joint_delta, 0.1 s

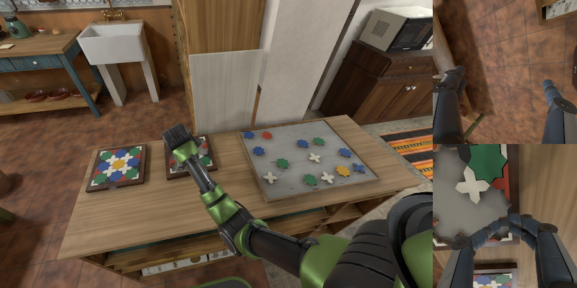R joints -28 29 96 -16 -88 -159, 607 25 862, -2 0 -100, -100 -3 1, 14, tips 0 -15 145, 12 16 147, -12 16 147. L joints 73 -20 119 0 -112 -1, 166 492 650, 13 42 -90, -27 -85 -44, 126, tips 0 75 145, 12 -74 147, -12 -74 146. Torso joints 494. Base. Head -12 47. Camera 110 -15 1499, 66 -14 -73, -21 -98 0

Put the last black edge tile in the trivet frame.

R499501495496501502486t500508497i500494498m500494498 Lt500500500i500500499m500500500 B500500500
